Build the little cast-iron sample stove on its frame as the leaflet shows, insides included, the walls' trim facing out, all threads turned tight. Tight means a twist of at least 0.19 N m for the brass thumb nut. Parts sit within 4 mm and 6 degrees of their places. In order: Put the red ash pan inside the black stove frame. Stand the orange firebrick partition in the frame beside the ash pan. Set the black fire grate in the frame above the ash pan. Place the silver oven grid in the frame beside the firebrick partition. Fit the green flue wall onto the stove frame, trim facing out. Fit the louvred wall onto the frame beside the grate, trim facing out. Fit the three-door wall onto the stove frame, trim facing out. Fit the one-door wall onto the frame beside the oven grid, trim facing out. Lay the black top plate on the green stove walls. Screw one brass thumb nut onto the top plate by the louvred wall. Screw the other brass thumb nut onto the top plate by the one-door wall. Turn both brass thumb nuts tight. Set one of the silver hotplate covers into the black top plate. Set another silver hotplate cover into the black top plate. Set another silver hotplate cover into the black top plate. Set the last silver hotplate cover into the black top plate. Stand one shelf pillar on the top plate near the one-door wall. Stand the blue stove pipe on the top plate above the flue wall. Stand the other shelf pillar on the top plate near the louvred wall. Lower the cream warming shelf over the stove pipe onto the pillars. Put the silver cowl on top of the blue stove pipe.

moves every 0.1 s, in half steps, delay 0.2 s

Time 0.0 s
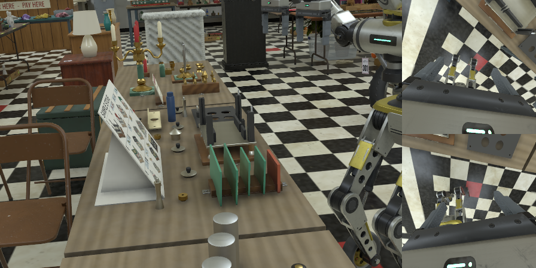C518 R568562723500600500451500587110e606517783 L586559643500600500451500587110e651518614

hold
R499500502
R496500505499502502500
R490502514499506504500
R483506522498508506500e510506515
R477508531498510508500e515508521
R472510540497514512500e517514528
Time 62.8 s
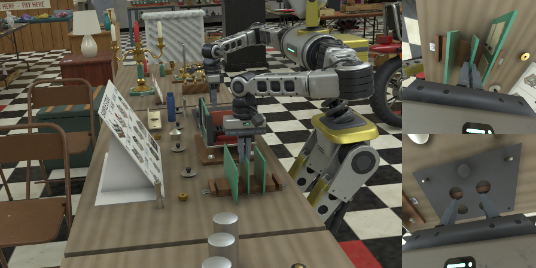C518 R506632740500600500488500599052e559569788 L525628569497600500401497489005e588566532

L495414534499510502500
L492422568500522500500
L487434598501532498500e421464516
L486440612501536498500e408452526
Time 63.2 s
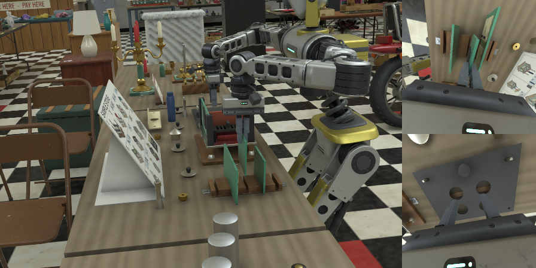C518 R506632740500600500488500599052e559569788 L524613574496600500400496494005e586564532

L486438612500536500500
L488438613500538500500
L485440614500542500500
L486442610500550500500
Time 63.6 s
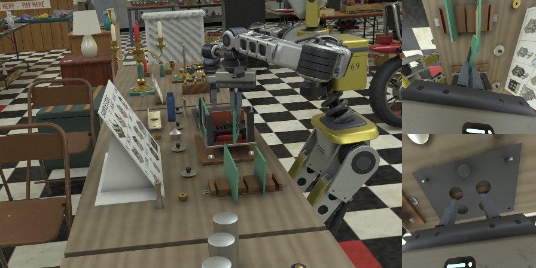C518 R506632740500600500488500599052e559569788 L521600598497600500402497521005e567555538

L486444604501558498500e422454572
L487448592501564498500e435462569
L486454579500568500500e447472564
L490460558500568500500e461486550
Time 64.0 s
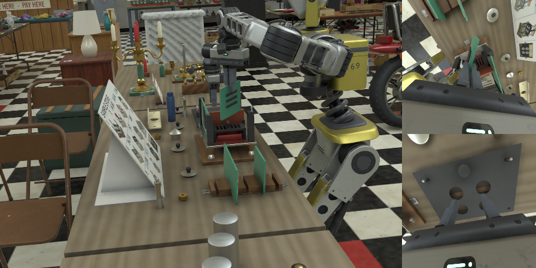C518 R506632740500600500488500599052e559569788 L518588621499600501418499557005e548545552

L495462534500568500500e476490535
L500466500498568499500e493498509
L503474474498564499500e514494485
L504504470500550500500e521498477
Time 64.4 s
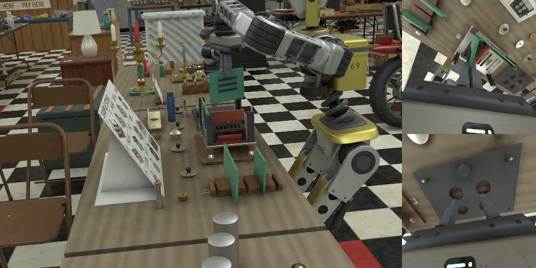C518 R506632740500600500488500599052e559569788 L517580631500600501457499590005e539541564

L502532478500532500500e515510477
L501544488498516499500e504520485
L501540496e498518491
L500524500e499510496
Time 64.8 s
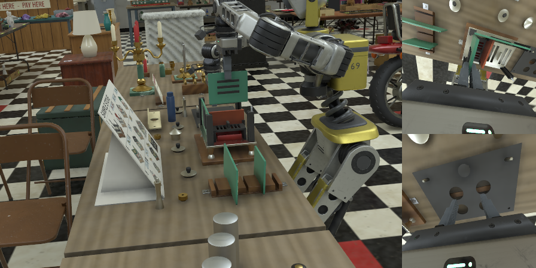C518 R506632740500600500488500599052e559569788 L517583626500600500488500599005e542542560

L500508500
hold
hold
hold
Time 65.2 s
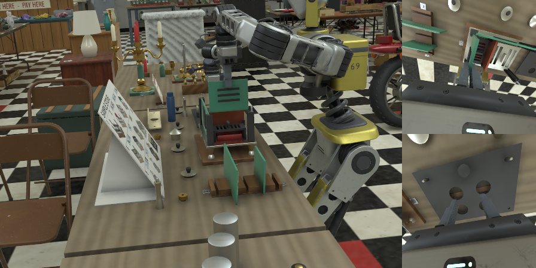C518 R506632740500600500488500599052e559569788 L517588626500600500489500599005e541544559

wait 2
L502504501
L504512501502500501500
L504516501
L502514501
hold
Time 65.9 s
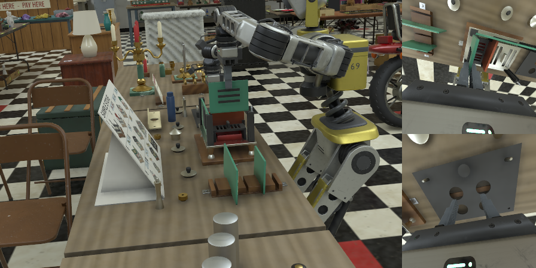C518 R506632740500600500488500599052e559569788 L518589626500600500489500599005e541545558

L499500502
hold
hold
L500516500
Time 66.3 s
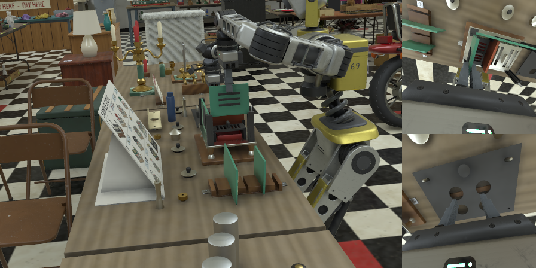C518 R506632740500600500488500599052e559569788 L518591626500600500489500599005e541546558

L500538500
L502554501
L500558500
L502560501
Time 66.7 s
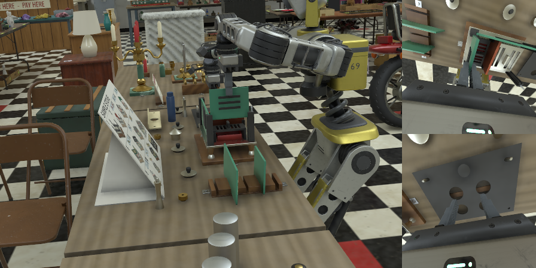C518 R506632740500600500488500599052e559569788 L518595626500600500489500599005e541548558

L500558500e497522497
L502548501
L500536500
L500520500
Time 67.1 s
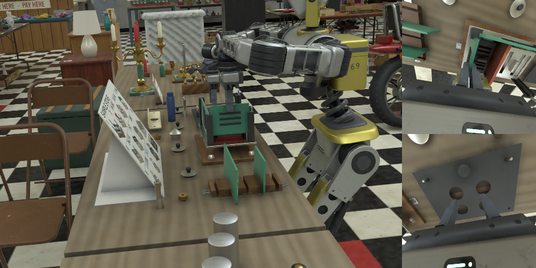C518 R506632740500600500488500599052e559569788 L518609626500600500489500599005e540555557

L500508500500500500510
L502500501500500500509
hold
L500500500
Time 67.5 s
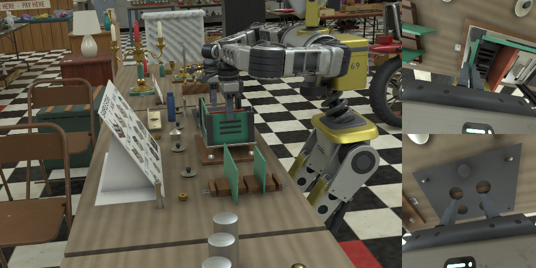C518 R506632740500600500488500599052e559569788 L518614626500600500489500599007e539557557

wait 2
L500478500
L501456498500498500500
L499440489500492500500
L498438477500480500510
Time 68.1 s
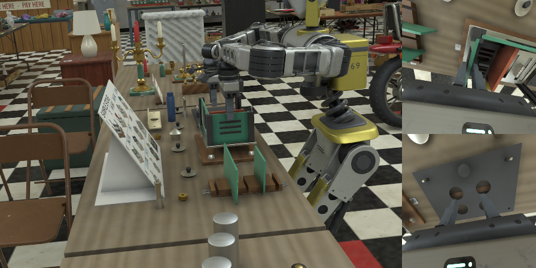C518 R506632740500600500488500599052e559569788 L518614626500600500489500599014e539556557

L494464455502462501500
L491498433502446501500
L493516419502438501500e560514448
L495520414502438501500e568512448
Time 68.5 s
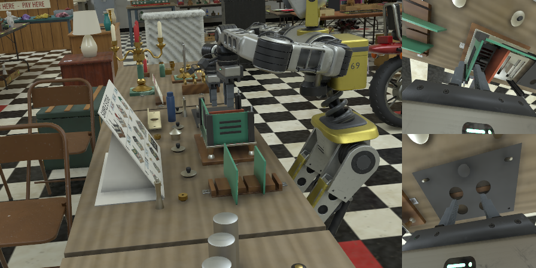C518 R506632740500600500488500599052e559569788 L517602621499600501473499596024e544552553

L495518407502438501500
L495520399502438501500
L493522396499438502500
L493522396499438502500
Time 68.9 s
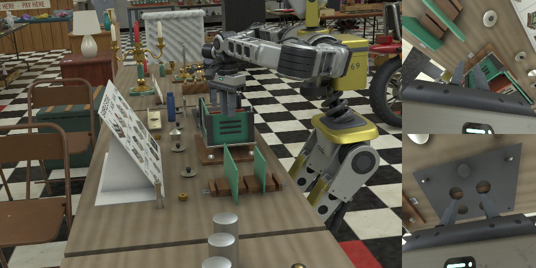C518 R506632740500600500488500599052e559569788 L516605602498600503433497574024e558555542

L493520398499438502500
L491520398499438502500
L487518403499440502500
L487516411499444502500
